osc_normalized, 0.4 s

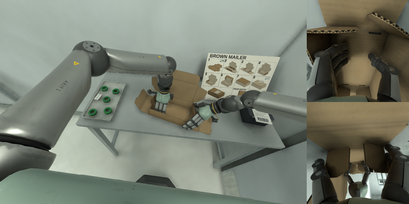R 519 -154 27, 12 66 -74, -98 21 3, 126, tips 0 -93 135, 23 72 145, 0 75 145, -23 92 137. L 568 -2 21, -1 -2 -100, 97 -26 -1, 50, tips 0 36 145, 23 -32 147, 0 -32 147, -23 -33 147. Base. Camera 125 6 618, 62 8 -78, 12 -99 0

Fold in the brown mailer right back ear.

[0.005, 0.001, -0.003, 0.000, 0.000, 0.000, -1.00, 0.000, 0.000, 0.000, 0.000, 0.000, 0.000, 0.000, 0.000, 0.000, 0.000, -0.039, 0.023, -0.008, 0.012, 0.188, -0.004, -0.034, -0.011, 0.20, 0.000, 0.000, 0.000, 0.000, 0.000, 0.000, 0.000, -0.010, 0.000, 0.000, 0.000, 0.000, 0.001, 0.001, 0.001]
